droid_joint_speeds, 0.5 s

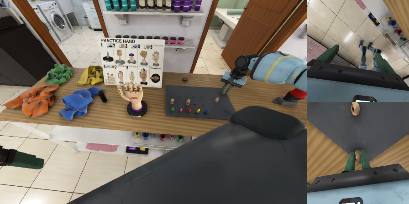R joints 101 81 -91 71 93 -75 -130, 428 -656 831, -1 0 -100, 87 50 -1, 17. L joints 125 66 -77 139 -72 101 -105, 327 263 1032, 0 0 -100, 0 -100 0, 110. Torso joints 411. Base. Head -24 51. Camera 181 -31 1312, 57 -26 -78, -41 -91 0

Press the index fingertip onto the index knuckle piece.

[0.12, 0.07, 0.12, 0.13, -0.07, -0.24, 0.09, 1.00, 0.00, 0.00, 0.00, 0.00, 0.00, 0.00, 0.00, 0.00, 0.000, 0.000, 0.000, 0.000, 0.00, 0.00]
